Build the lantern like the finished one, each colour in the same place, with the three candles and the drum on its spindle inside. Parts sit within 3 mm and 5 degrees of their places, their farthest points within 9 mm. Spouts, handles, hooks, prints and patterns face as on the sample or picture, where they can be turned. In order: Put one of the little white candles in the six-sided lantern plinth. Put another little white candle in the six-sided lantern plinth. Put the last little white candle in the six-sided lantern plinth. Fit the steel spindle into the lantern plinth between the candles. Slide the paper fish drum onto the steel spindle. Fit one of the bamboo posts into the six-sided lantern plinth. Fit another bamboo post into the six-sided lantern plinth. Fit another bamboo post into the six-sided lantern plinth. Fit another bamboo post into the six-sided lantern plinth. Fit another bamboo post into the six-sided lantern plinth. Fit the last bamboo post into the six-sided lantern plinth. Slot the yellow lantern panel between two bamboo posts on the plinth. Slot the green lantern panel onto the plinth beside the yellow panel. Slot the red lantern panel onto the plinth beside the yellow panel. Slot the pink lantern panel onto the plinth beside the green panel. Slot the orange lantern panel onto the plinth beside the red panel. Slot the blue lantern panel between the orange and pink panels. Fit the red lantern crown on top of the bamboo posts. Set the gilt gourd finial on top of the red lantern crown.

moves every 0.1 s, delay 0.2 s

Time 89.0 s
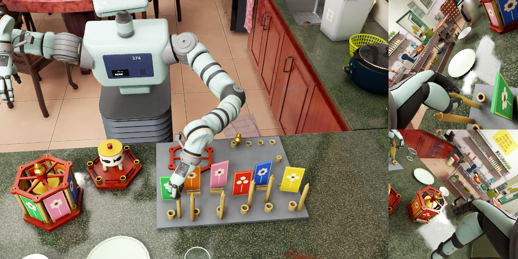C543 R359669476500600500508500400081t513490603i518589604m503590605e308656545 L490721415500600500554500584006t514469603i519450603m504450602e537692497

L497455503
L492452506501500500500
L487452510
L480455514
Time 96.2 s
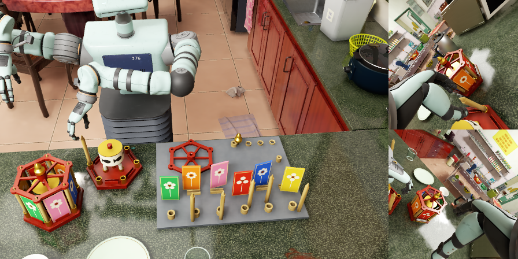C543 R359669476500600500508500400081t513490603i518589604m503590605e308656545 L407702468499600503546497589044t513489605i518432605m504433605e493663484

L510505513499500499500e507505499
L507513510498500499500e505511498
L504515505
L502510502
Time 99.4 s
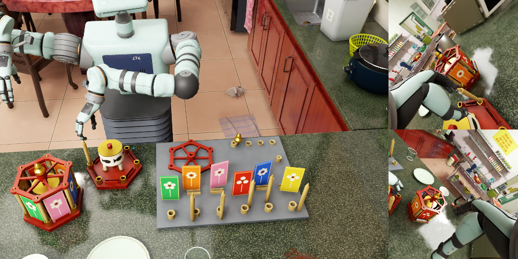C543 R359669476500600500508500400081t513490603i518589604m503590605e308656545 L412710471499600499546502589044t513489605i518433606m504433605e497668484

L538494477
L544495472500501500500
L545496471500501499500
L545496471500501499500
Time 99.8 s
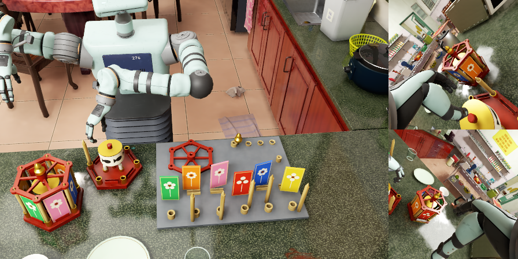C543 R359669476500600500508500400081t513490603i518589604m503590605e308656545 L426708462499600499548502588044t513489605i518433606m504433605e513670485

L545497472500501500500
L545498472500501500500
L545498471500501499500e526512512
L545498471500501499500
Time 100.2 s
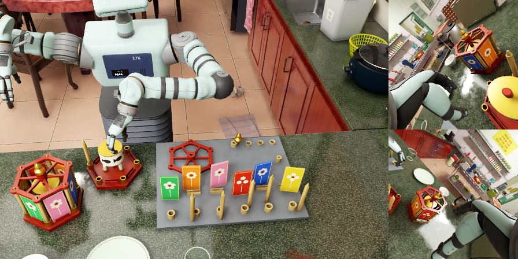C543 R359669476500600500508500400081t513490603i518589604m503590605e308656545 L446707448499600499549501587044t513489605i518433606m504433605e529674490

L545498471500501500500
L545498472500502500500
L545499472
L545499472
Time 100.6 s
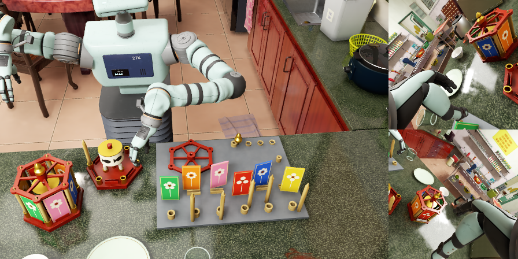C543 R359669476500600500508500400081t513490603i518589604m503590605e308656545 L466706435499600500551500586044t513489605i518433606m504433605e538678496

L545500472500501499500
L544501472
L544503472499501500500
L542506473499501500500
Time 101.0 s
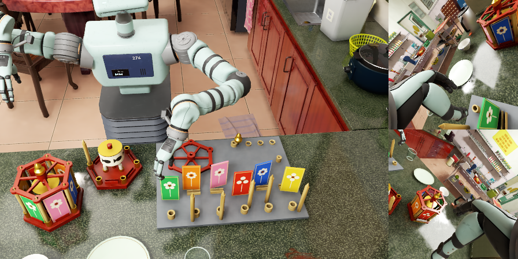C543 R359669476500600500508500400081t513490603i518589604m503590605e308656545 L488707420500600501553500585044t513489605i518433606m504433605e541680498

L534510478
L523511486
L512507494
L503501499
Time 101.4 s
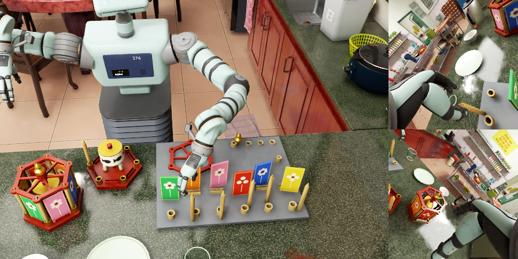C543 R359669476500600500508500400081t513490603i518589604m503590605e308656545 L501711411499600500554500584044t513489605i518433606m504433605e539683497

hold
hold
hold
hold
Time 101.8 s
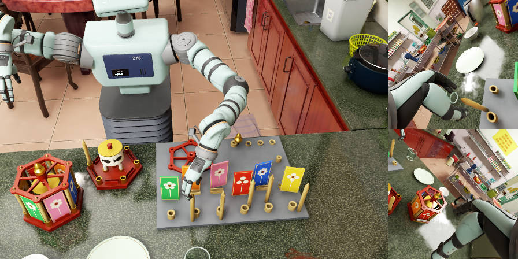C543 R359669476500600500508500400081t513490603i518589604m503590605e308656545 L501712410500600500553500585044t513489605i518433606m504433605e539683497

hold
L499498502
hold
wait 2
L502510501500501500500t500495500i500505500m499504501
